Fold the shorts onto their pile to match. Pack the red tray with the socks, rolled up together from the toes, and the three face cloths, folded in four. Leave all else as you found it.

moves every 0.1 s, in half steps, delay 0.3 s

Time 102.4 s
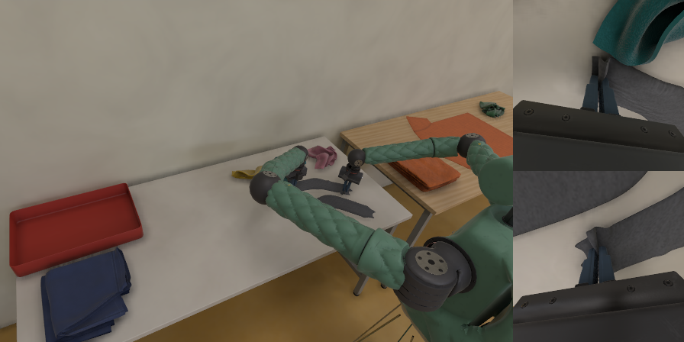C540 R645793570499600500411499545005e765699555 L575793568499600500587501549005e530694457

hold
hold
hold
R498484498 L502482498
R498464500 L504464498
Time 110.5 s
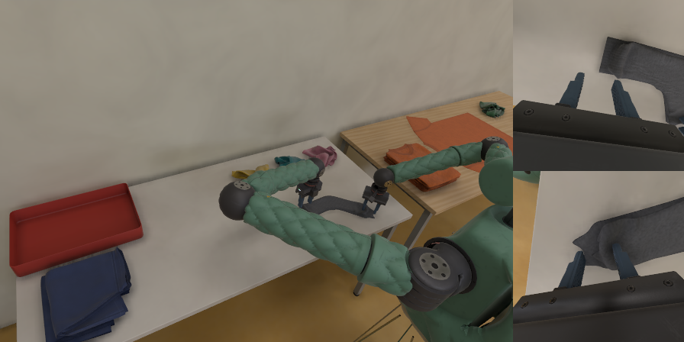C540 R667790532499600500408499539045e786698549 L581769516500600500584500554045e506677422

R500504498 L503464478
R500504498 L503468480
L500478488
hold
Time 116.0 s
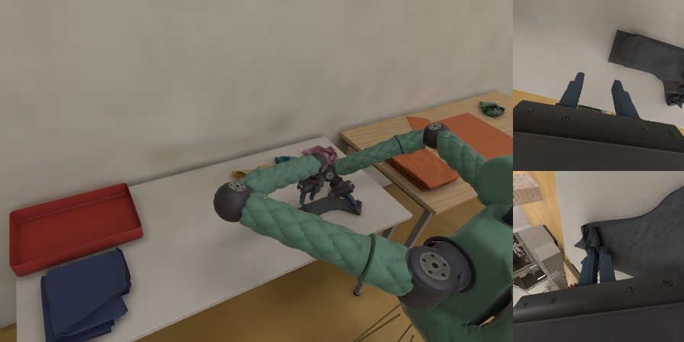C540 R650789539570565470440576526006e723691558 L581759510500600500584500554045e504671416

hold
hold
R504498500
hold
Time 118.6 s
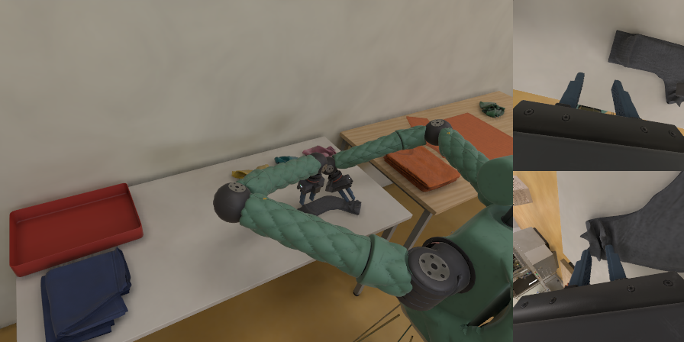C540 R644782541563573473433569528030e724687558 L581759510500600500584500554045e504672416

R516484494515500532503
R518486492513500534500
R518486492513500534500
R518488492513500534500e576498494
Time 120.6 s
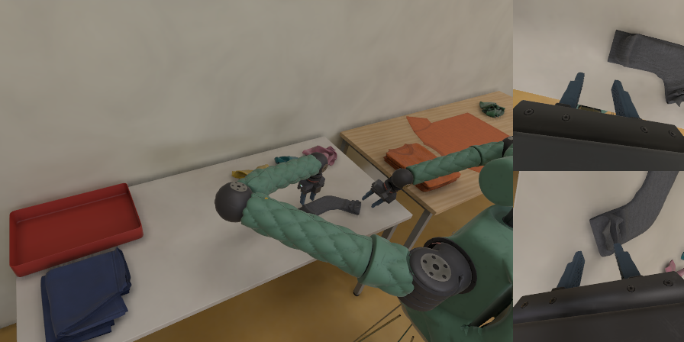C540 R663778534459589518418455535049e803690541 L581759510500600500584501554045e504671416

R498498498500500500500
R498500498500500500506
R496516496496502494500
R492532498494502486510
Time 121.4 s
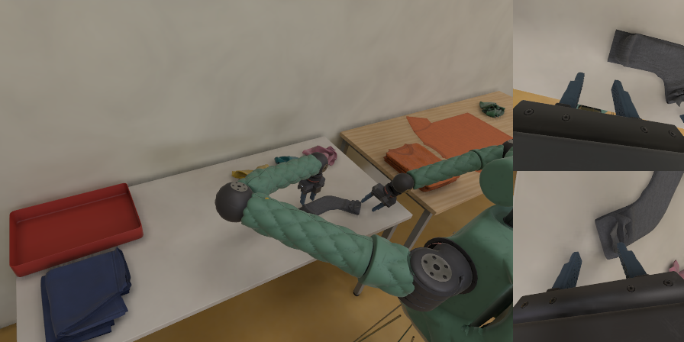C540 R663784534459590518418456536059e804694540 L581759510499600500584501554045e504672416

R482508506496500490500
R476502507496500490503
R472500509496500492500
R470500509496500494500
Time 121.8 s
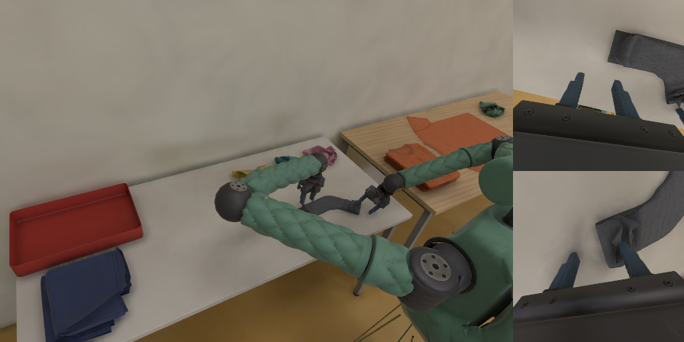C540 R660790535468594514414465538066e795694545 L581759510500600500584501554045e504671416

R474502509498500494500
R478500507498500492500
R486500504496500490500
R490502502496500490503
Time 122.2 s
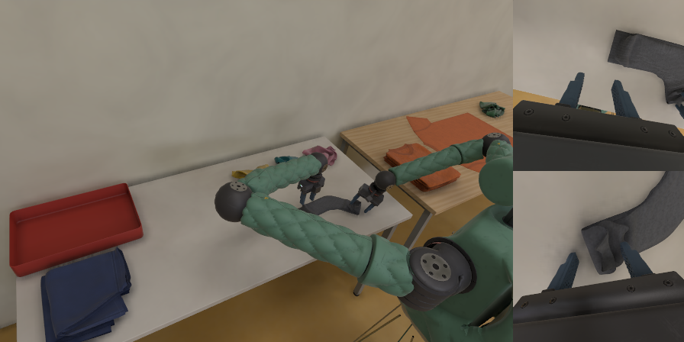C540 R654790537473596511412471539069e786693549 L581759510500600500584501554045e504671416

R494502502496500490500
R494502500496500490500
R496504500494500488500
R498504500494500488500
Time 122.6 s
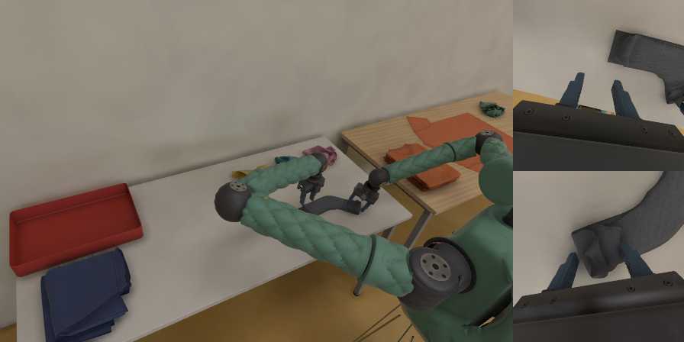C540 R651791539480598509411478539072e779692552 L581759510500600500584501554045e504671416

hold
hold
hold
hold
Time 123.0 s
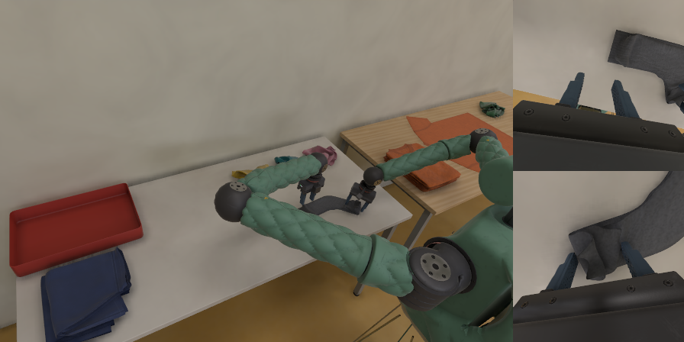C540 R650792539488599505409487540072e773691554 L581759510500600500584500554045e504671416

R500498498500500500491
R500500498502500500482
R500498498502500502500
R500498498502500506490
R500498498502500506500
R502498498504500506490
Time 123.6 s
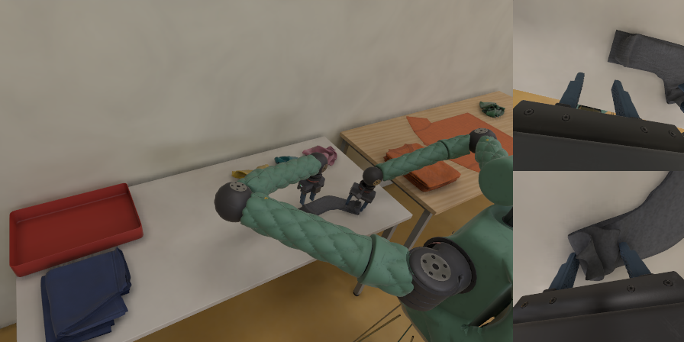C540 R650792539488599505409487540055e773691554 L581759510500600500584500554045e504671416

R502498498504500510500e508500498
R502496496506500512490
R502496496508500514500
R502496498508500516496
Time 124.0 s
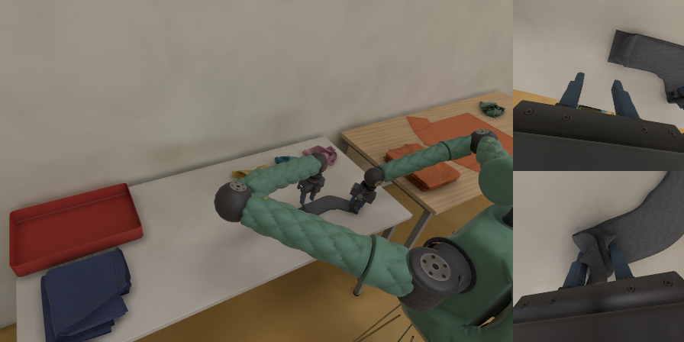C540 R650792539485599507410483540035e775692553 L581759510500600500584500554045e504671416

R502498498506500516500
R502496498504500512500
R502498498502500506497
R500498498500500502490
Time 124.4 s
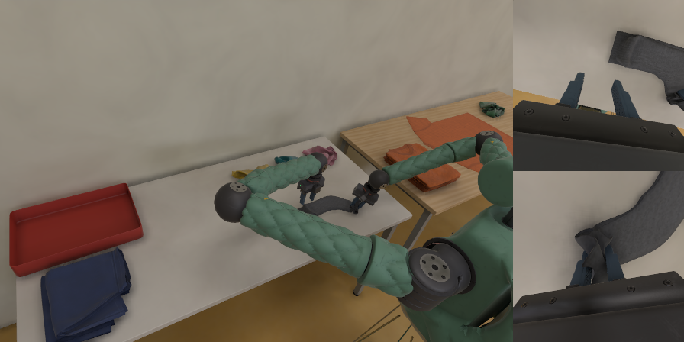C540 R650792539475596511412473539022e780693551 L581759510500600500584500554045e504672416

hold
R498498496500500498509
R500498496
hold
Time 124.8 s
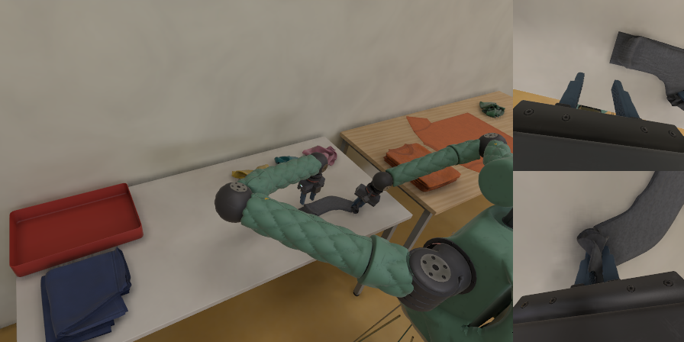C540 R651792539470594513414467538012e784694550 L581759510500600500584501554045e504672416

hold
hold
hold
R502498498500500500495
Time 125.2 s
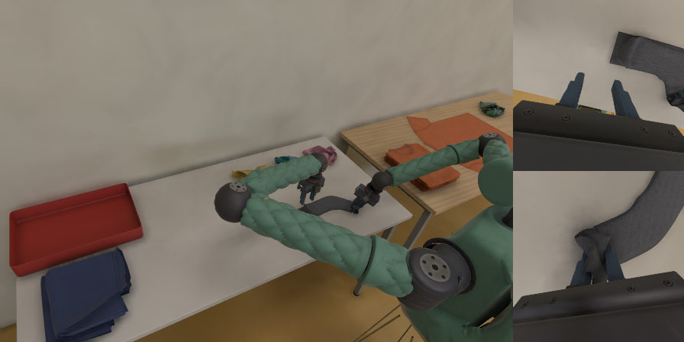C540 R650792539470595513413468538021e783694550 L581759510500600500584500554045e504672416

hold
R500498498
hold
R500496498502500500497
hold
R500496498500500498500
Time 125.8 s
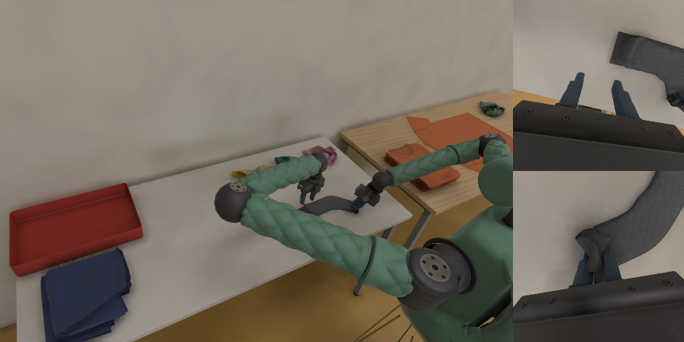C540 R651792539470595513413468538016e783694550 L581759510500600500584500554045e504672416

R500492498496500494500
R498488498494500488500
R498486500491500480500
R498484500489500472500
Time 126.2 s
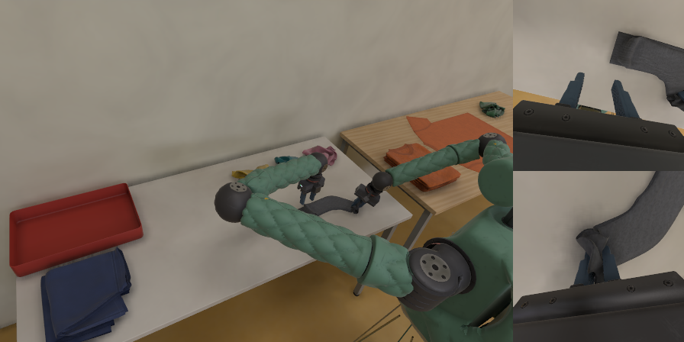C540 R651792539471595513413468538014e783694550 L581759510500600500584500554045e504672416

R496484498487500468500
R496484498487500468500
R498486500487500468500
R498488500487500466500
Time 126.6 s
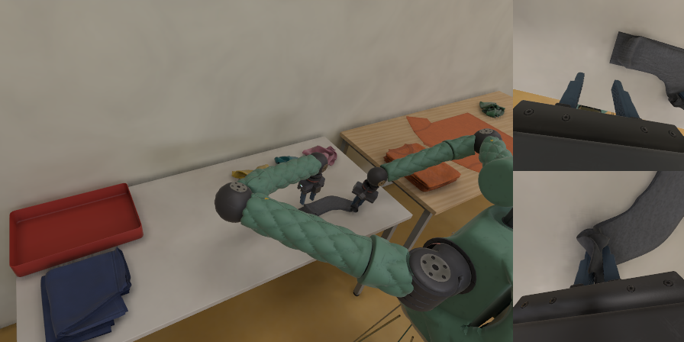C540 R650790539484598507410482540014e776690553 L581759510500600500584501554045e504672416

R496490500485500466500
R494492500485500468500e416494512
R492494502487500468500
R492492502487500468500
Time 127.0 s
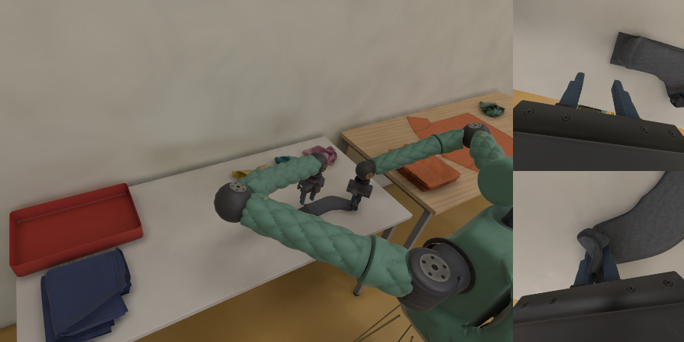C540 R650787539507600497409508540014e762686557 L581759510500600500584500554045e504672416

R494496502487500468500
R492494504487500470500
R492496502489500472500
R494496500489500474500
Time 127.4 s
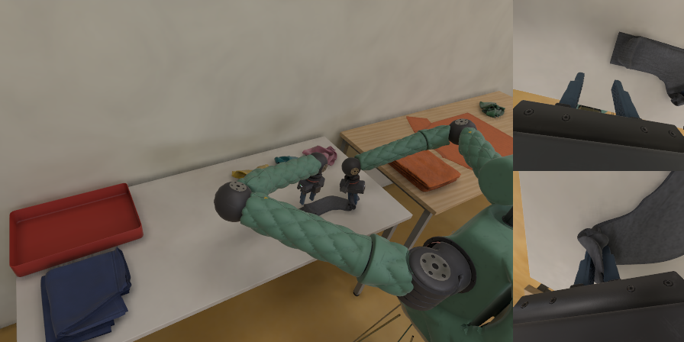C540 R648786540531594486414533538014e747684559 L581759510500600500584500554045e504671416

R496498502491500476500
R496500502491500476500e436512496
R494502502491498478500
R494502502491498478500
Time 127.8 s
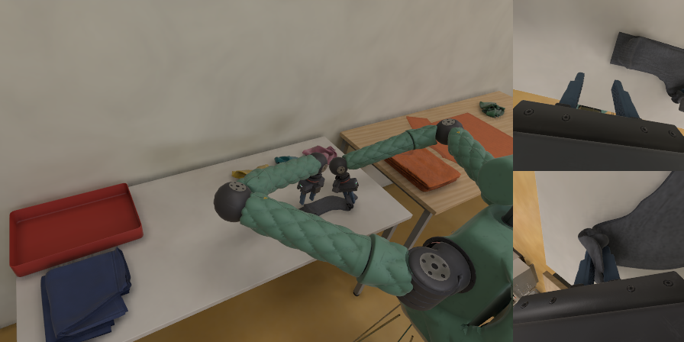C540 R646786541549584478423554534014e734686559 L581759510500600500584500554045e504671416

R496502502493500480500
R496506502493500480500
R498508502492500482500
R498506500492500484500
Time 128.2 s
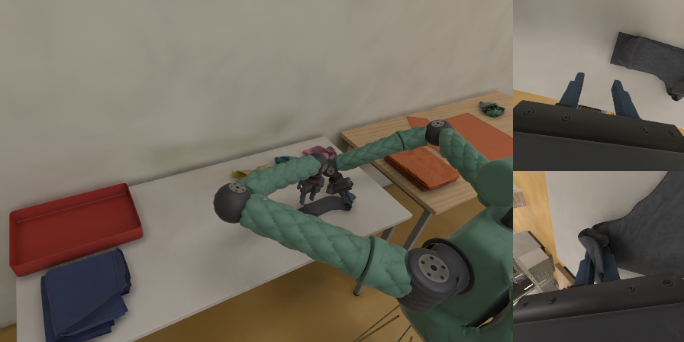C540 R644787541562573473433568529014e723687558 L581759510500600500584500554045e504672415

R500504500
hold
hold
hold
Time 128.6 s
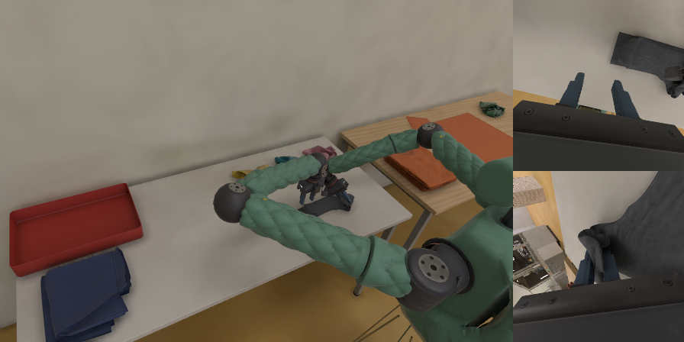C540 R643789542571563469443578525014e715691557 L581759510500600500584500554045e504672415

hold
R496498502
R492498504500500498500
R490498504498500498500e468504493
R490500504498500498500e464500493
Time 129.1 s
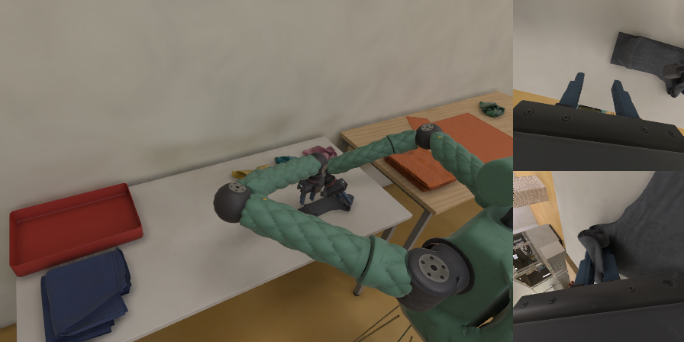C540 R643789542572562468443579525014e714692557 L581759510500600500584500554045e504672415

R490498504e462494493
R492500504500500498500e458494491
R490496506500500498500
R490500504
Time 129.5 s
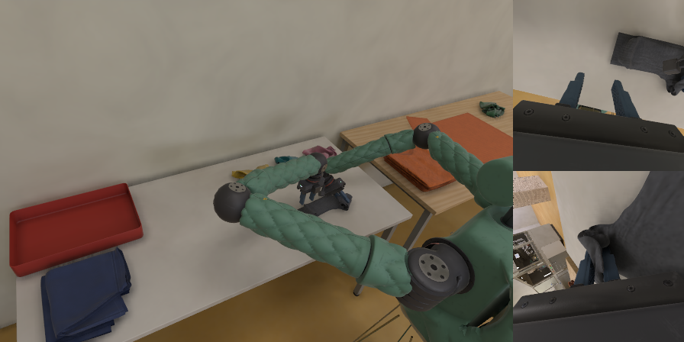C540 R641789543573560468445580524014e711691556 L581759510500600500584500554045e504672415

hold
R500498500500500500500
hold
hold
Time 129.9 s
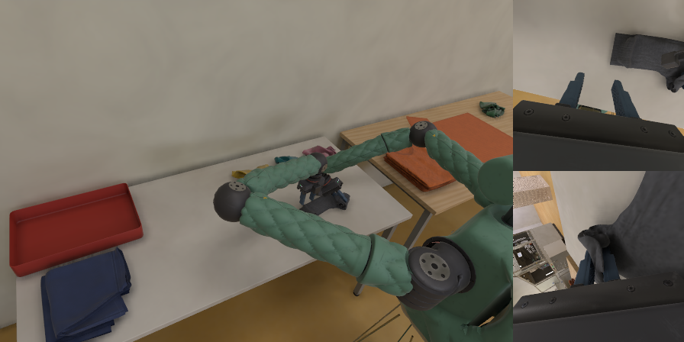C540 R638789544574559467446581524013e706689555 L581759510500600500584500554045e504671416

R504496498500500500508
R504494498500500500513
R504492498
R502498500500500502503
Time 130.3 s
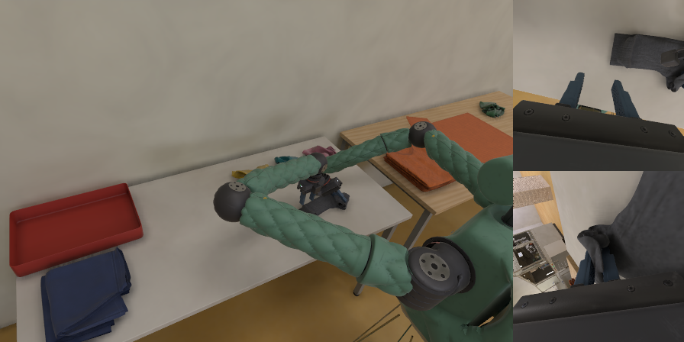C540 R638789544574559467446581524013e705689555 L581759510500600500584500554045e504671416

R496494502
R488492506502500504500
R480488507504500506500
R474484509504500508500
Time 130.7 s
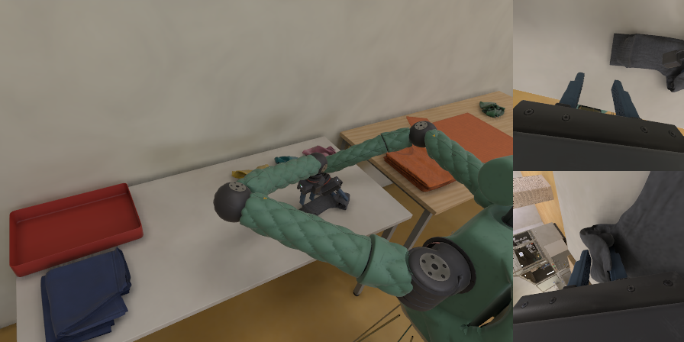C540 R638788544574559467446581524027e706689555 L581759510500600500584500554045e504671416

R474482511504500510500
R478482509506500512503
R488482506508500516500
R498482502508500518506e516486504
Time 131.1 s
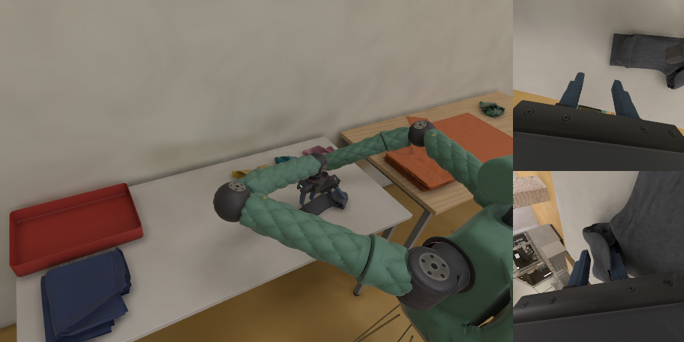C540 R634786546572562468444579525028e704688555 L581759510500600500584500554045e504671416

R506480498507500522500e528480507
R508476498511500526503
R510472496513500530500
R512480494513500530500
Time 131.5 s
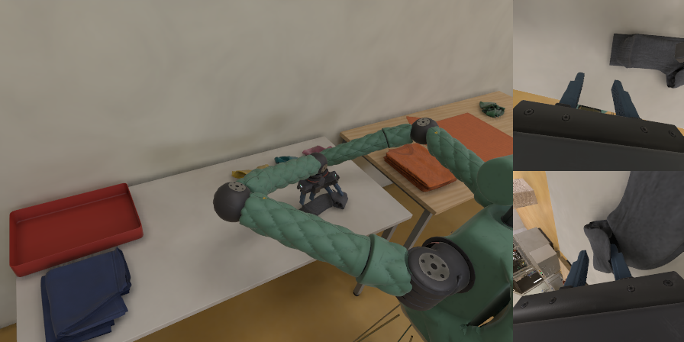C540 R630783547565570471436571528034e707684556 L581759510500600500584500554045e504671416

R512476496513500532500
R512476494515500534506
R516482494515500534500e566486504
R516484494513500534503
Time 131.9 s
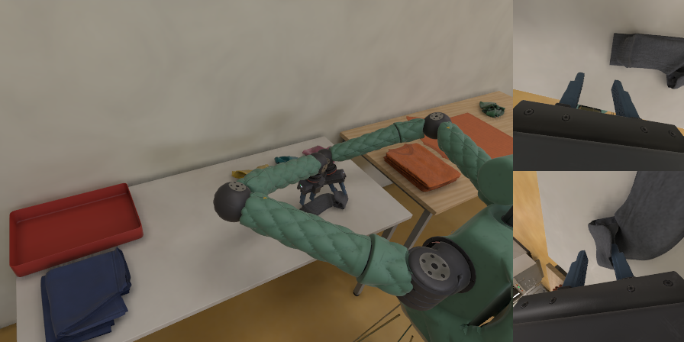C540 R632779547550584478423554534037e720677558 L581759510500600500584500554045e504671416

R516486492513500534500
R518492490513502532500
R518494492513502532500
R520496493513500530505
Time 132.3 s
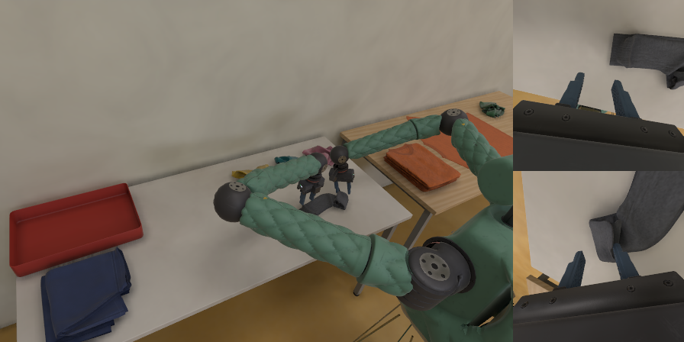C540 R634775546527596489412529538046e736673559 L581759510500600500584500554045e504671416

R522498491513500530500
R524500489513500530503
R526502489511500530500e568518488
R526502487511500530503
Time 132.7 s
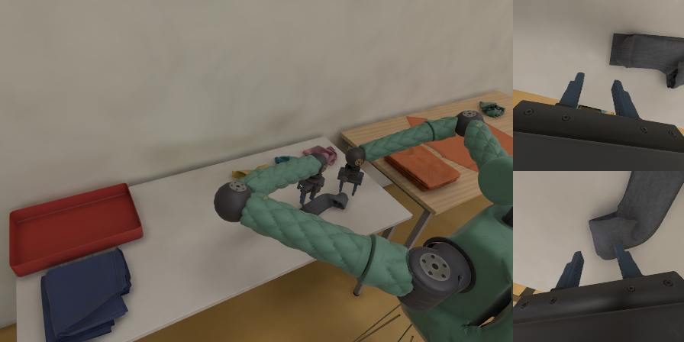C540 R638774545505600498409505540051e753673558 L581759510500600500584500554045e504671416

R528502487513500528500
R530504485513500528503
R530506485511500528500
R528508485511500526500
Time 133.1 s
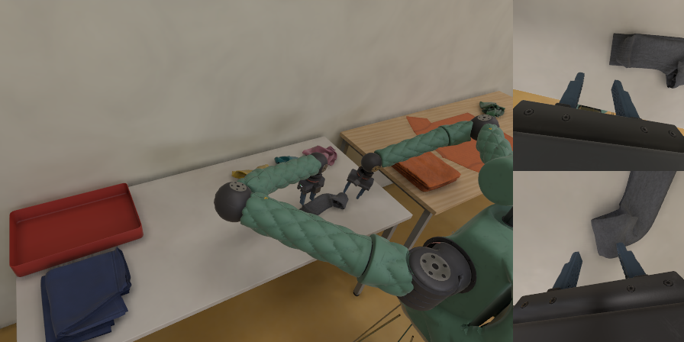C540 R642775543486599506410484540057e769676555 L581759510500600500584500554045e504671416

R518504490508500518500
hold
hold
hold
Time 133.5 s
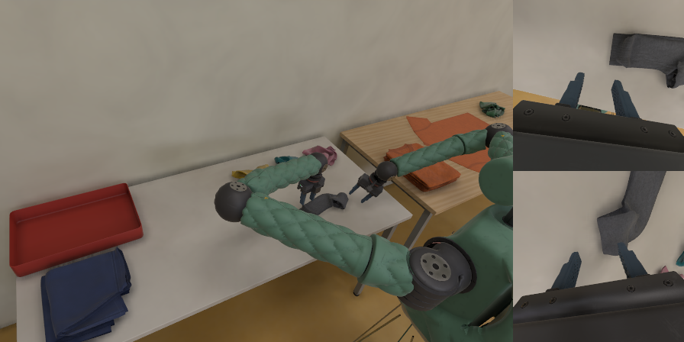C540 R649776540464592516416461537060e786682550 L581759510500600500584500554045e504671416

hold
hold
R500496494
R498496494
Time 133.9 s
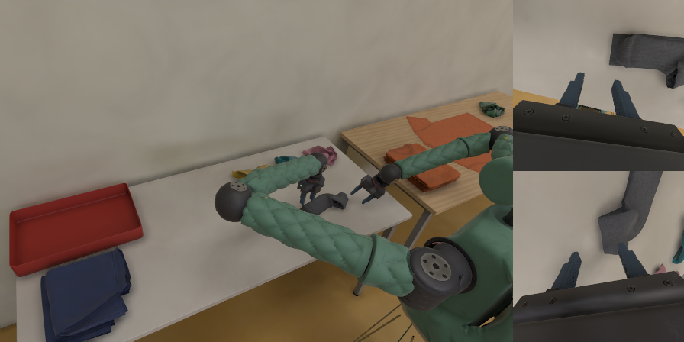C540 R650777539461590517417457537060e789684549 L581759510500600500584501554045e504671416

hold
hold
hold
R492496502496512500497 L508512508508498490494
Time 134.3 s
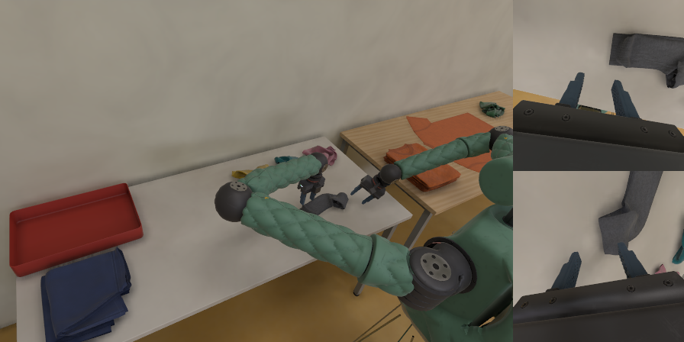C540 R650776539461590517417457537060e788684549 L581759510500600500584501554045e504671416

R486496504490524502495 L513528520515496480489
R482496504486530504500 L513536524517494476500
R480496503486532504497 L515534524519494476493
R482496504488532504500e474512509 L517534524519496476500
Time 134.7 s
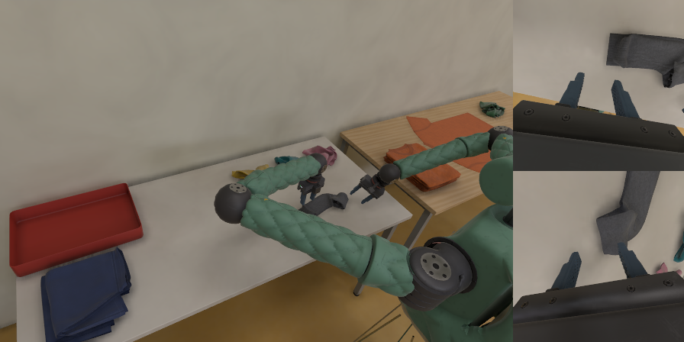C540 R649776540462591517420458542057e787684549 L582761512504600503583495555045e503673415

R482496504488530504500e472510509 L517534526519496476494
R482496504488530504500e474510509 L515532526519494476500
R482498504486532504495e474510509 L517534524519494476495
R484496504486532504500e476512507 L517534524519496476500
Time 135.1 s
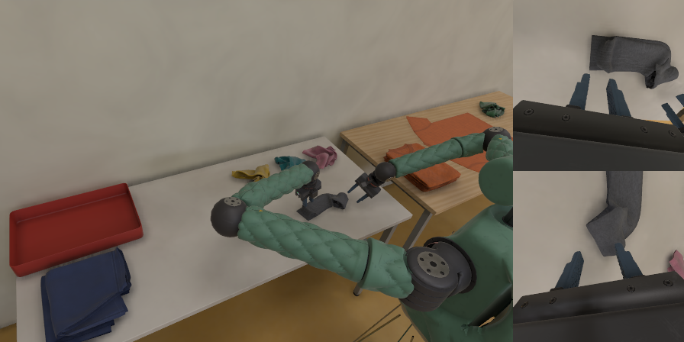C540 R645776541463591517433461563052e784686550 L586768517520597515579475556023e501682411

R484496506488530504500 L515532526519496476494
R482498506488530504500 L515532526519494476500e504550494
R482496504488532504495 L515530524517494478500
R482496504488530504500 L515526520510498486500
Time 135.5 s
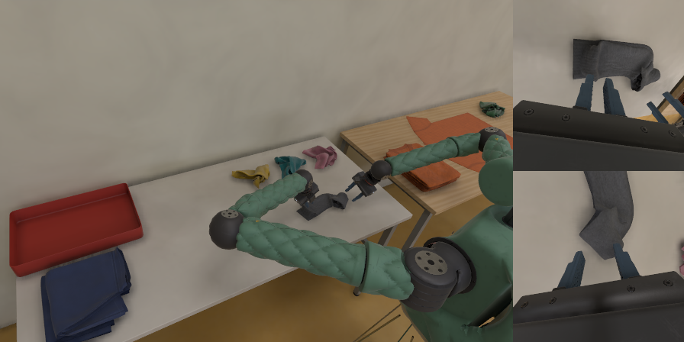C540 R641776542464592516451467580047e780688552 L589776523535589528571455554012e501692407

R484498504486530504500 L516526514
R484496506486530504500 L516520512
R484496506488532504495 L514520512
R482496504488532504500 L514520512
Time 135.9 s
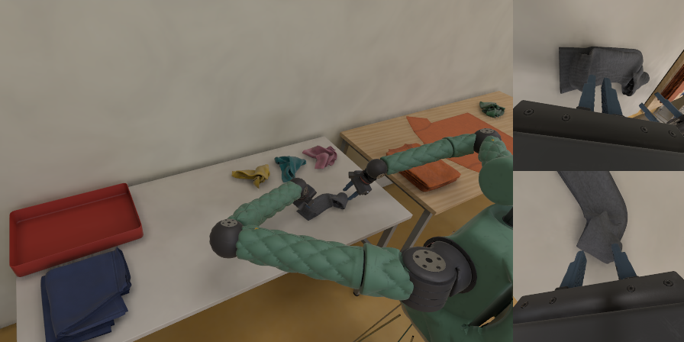C540 R637776543466593515471474592042e777691553 L592783528546581536563442551012e501701406

R482496504486532504500 L514520510
R482496504486530504500 L508514506
R482496504488530504495 L502508502
R482496504488530504500e474512505 L500506498
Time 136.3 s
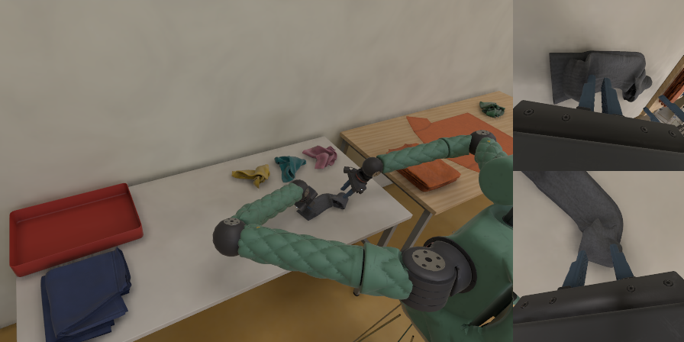C540 R633775545467593514494483598037e773694553 L595788531546581536563442551012e503704410

R482496504488532504500e474508505 L500504496e504506510
R482494506488532504500 L502504498e504504510
R480498505488528504500 L502504498e504506508
R470514505492518502500 L502504498e506510510
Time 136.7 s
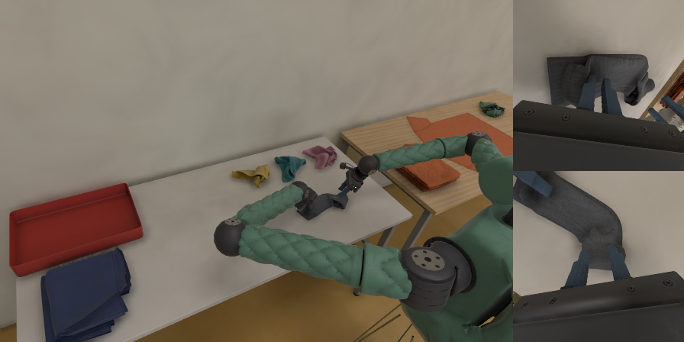C540 R629775546467594512516493598032e770696554 L595790532546581537563442551012e504706411

R456530505496508500497 Le504508508
R448538507500500500497
R450538505500500500497
R468532501
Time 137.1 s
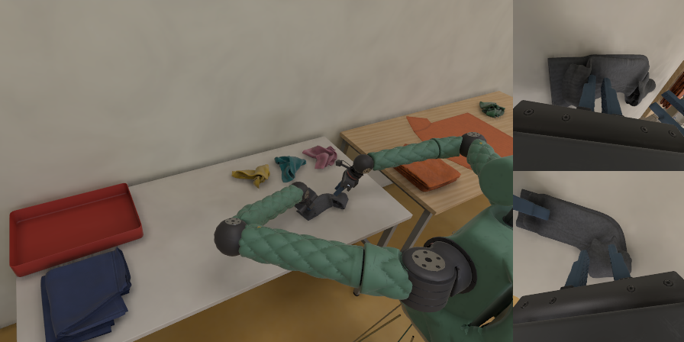C540 R623777547467594511532500595032e765698555 L595790532545581537563442551011e504706411

R490524500
R502520498
R504520498
R502520498
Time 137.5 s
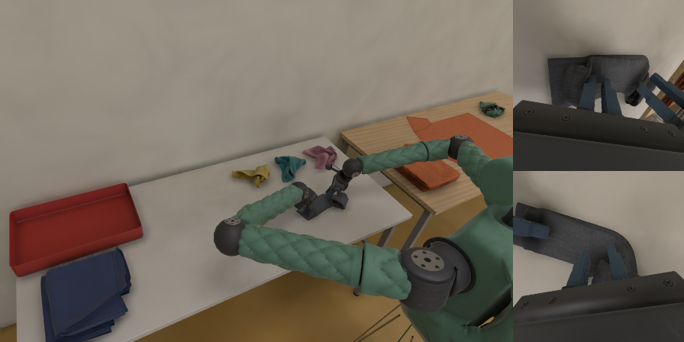C540 R615785549468594511533500595029e755703556 L595790532546581537563441551011e504705411

R502520498
R512512494
R522502491
R528496491
